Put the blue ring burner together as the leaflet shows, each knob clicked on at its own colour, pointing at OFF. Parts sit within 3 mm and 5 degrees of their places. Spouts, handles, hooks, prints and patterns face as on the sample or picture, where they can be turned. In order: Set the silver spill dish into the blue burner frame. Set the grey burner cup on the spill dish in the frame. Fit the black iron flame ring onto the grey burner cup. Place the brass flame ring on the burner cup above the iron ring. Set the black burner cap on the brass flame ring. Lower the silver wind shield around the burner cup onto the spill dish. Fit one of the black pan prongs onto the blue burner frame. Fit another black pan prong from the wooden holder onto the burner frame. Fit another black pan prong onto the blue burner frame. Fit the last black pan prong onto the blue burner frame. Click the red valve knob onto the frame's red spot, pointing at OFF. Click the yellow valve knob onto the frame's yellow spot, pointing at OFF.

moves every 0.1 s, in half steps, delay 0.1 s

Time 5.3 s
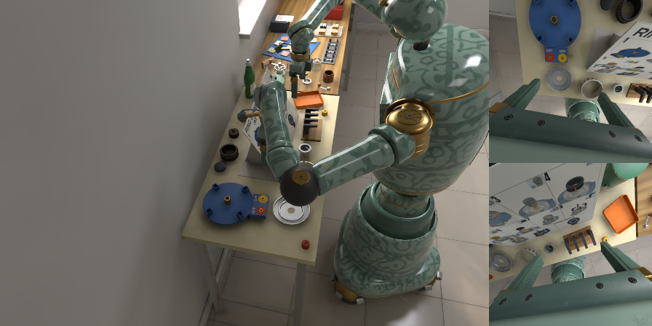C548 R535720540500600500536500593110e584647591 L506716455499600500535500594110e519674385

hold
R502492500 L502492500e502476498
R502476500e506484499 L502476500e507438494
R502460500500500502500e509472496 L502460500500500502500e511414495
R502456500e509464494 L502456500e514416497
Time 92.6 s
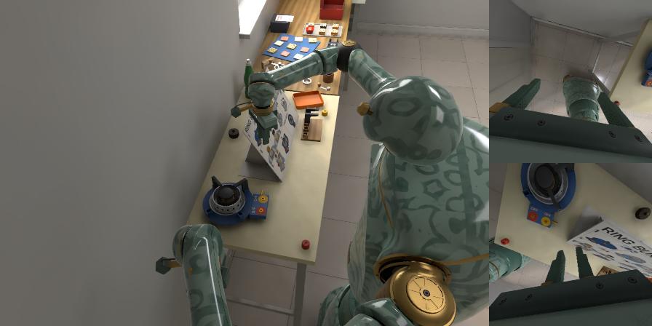C548 R502721475499600501459499591022e570663501 L467707336500600500526500597110e491653267

R578500575500520498500
R573500580500518498500
R568500583500518498500
R563498589500518498500
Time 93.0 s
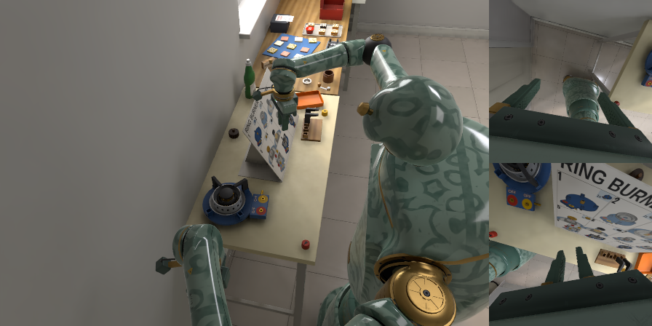C548 R518721491499600500472500596022e591662503 L467707336500600500526500597110e491653267

R557498592502518500500
R552500597502518500500
R549500600502518500500
R542502599500518500500
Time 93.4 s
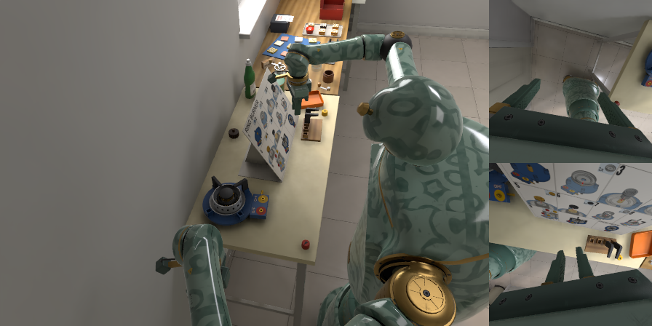C548 R532721513500600500486500599022e605659501 L467707336500600500526500597110e491653267

R538508600500520500500
R536524597502518500500
R532540591502518500500
R528562580502518500500
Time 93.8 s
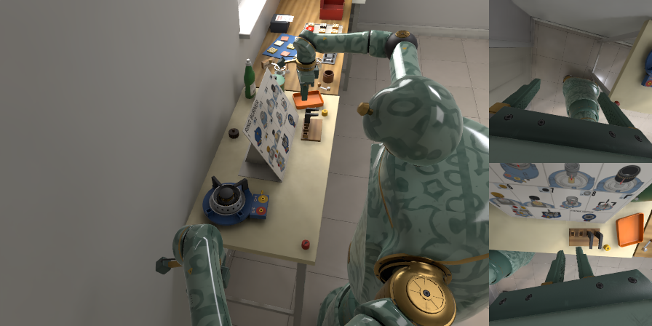C548 R541725534500600500500500600022e605660501 L467707336500600500526500597110e491652267

R522578563502518500500
R516592544502518500500
R510594526500518500500
R503576512500514500500
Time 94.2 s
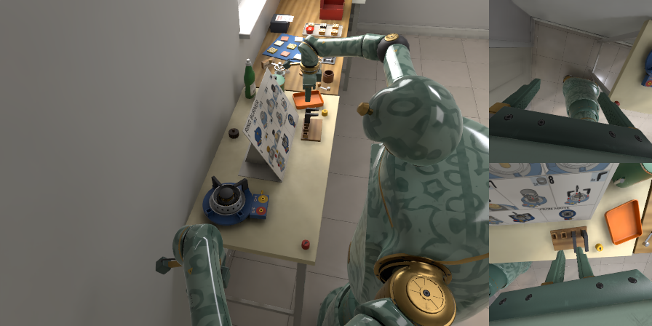C548 R545739545500600500512500599022e600662502 L467707336500600500526500597110e491652267

R501552504502508500500
R500526500502504500500
R500508498
hold
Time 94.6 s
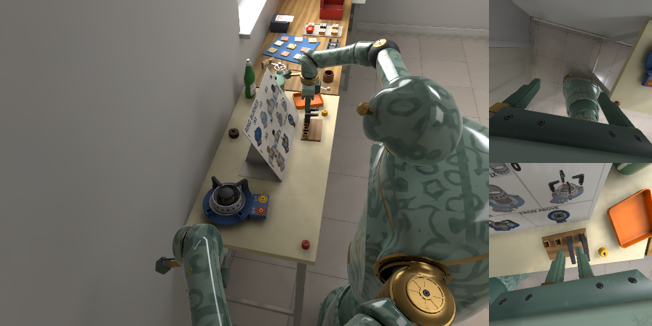C548 R546751547501600500519500598022e595666503 L467707336500600500526500597110e491652267

hold
R500500500
hold
R500502500
R500512500
R502526498500502500500
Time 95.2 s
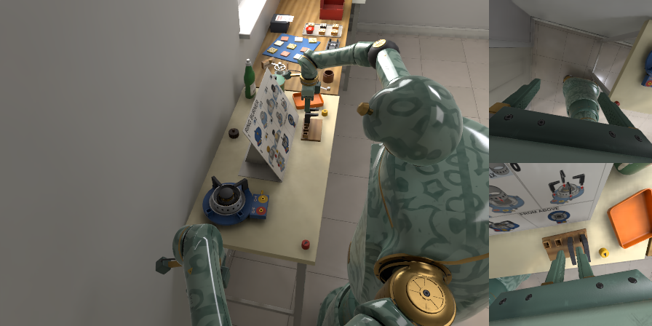C548 R545752547501600500519500598022e594667503 L467707336500600500526500597110e491652267

R502540498
R502546500
R502544500
R502534500
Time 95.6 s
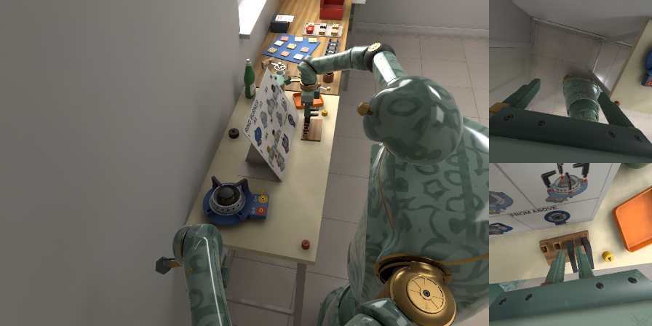C548 R545759546501600500520500598022e592669503 L467707336500600500526500597110e491652267

R500518500
hold
hold
R500498500500500500478
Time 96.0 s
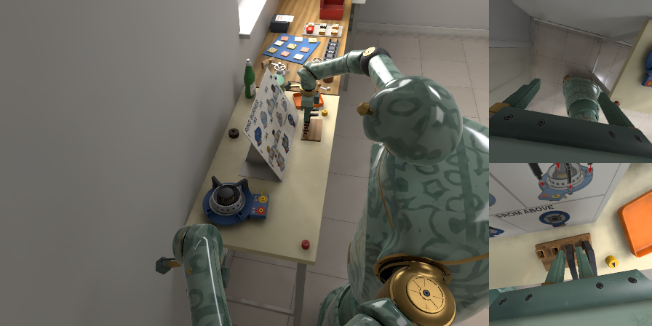C548 R546764547501600500520500598022e590672502 L467707336500600500526500597110e491652267

hold
hold
hold
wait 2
R500484500
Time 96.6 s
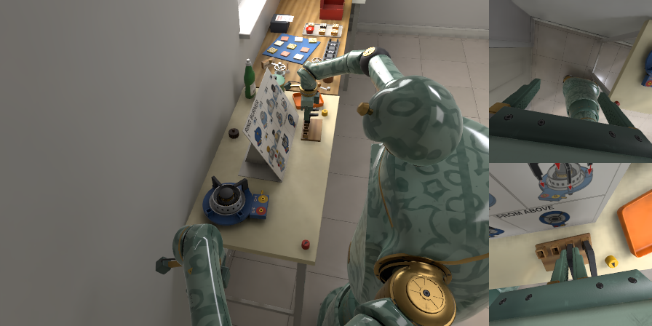C548 R546764547501600500520500598010e590672502 L467707336500600500526500597110e491652267

R502468500
R502448500
R502430500
R500410498
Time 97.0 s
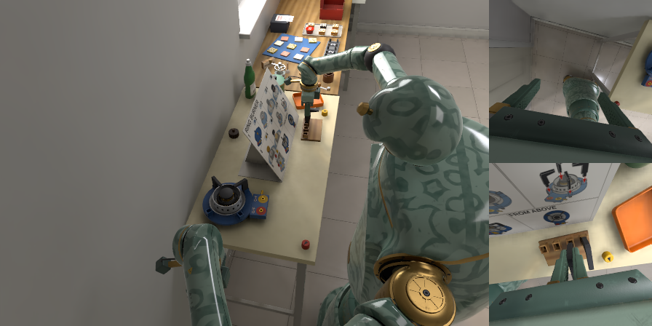C548 R546754547501600500520499598010e594667503 L467707336500600500526500597110e491652267

R498400492500498500500
R489406470500494500500
R479422441500488500500
R467446417498484500500
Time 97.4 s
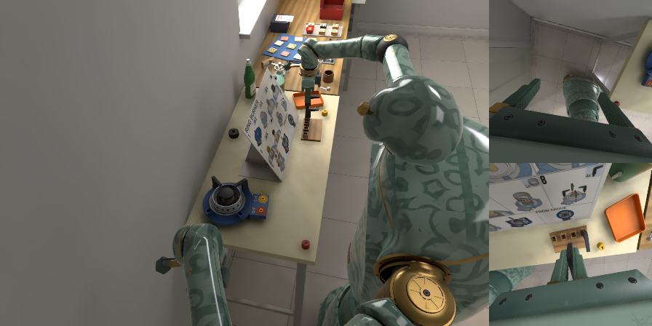C548 R544737543500600501517499599010e600662502 L467707336500600500526500597110e491652267

R462464404498484500500
R459480398498484500500
R460488394500484500500
R458494395500484498500
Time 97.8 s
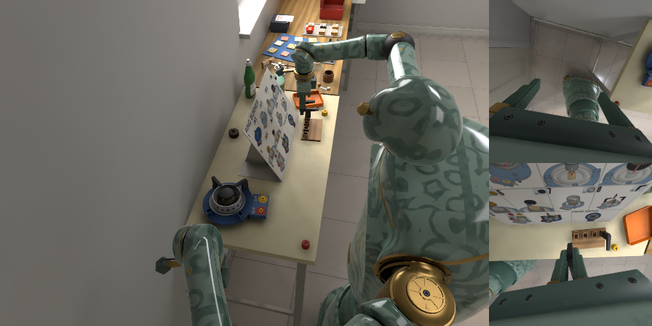C548 R536730523500600501505499600010e604660502 L467707336500600500526500597110e491652267

R459498396498484498500
R455500397498484500500
R453500398498484500500
R448498403498484500500
